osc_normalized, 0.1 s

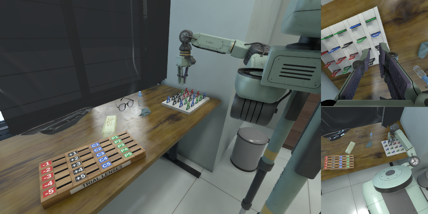R 612 -303 189, 0 0 -100, 44 90 0, 18. Base. Camera 237 523 451, 49 -75 -44, -83 -55 2

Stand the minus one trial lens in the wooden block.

[0.020, -0.066, -0.016, -0.005, -0.006, -0.117, 0.70, 0.000, 0.000, 0.000]
